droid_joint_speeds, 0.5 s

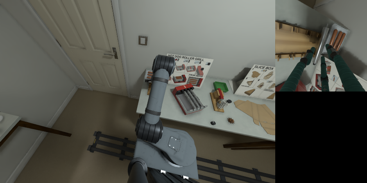R joints -73 77 52 105 -10 -10 42, 632 124 932, 53 0 -85, 43 86 27, 47. Torso joints 854. Base. Camera 8 183 1675, 53 11 -84, 20 -98 0

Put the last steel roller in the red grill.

[0.03, -0.04, 0.21, -0.20, 0.10, -0.03, -0.06, 0.64, 0.000, 0.000, 0.000, 0.000]
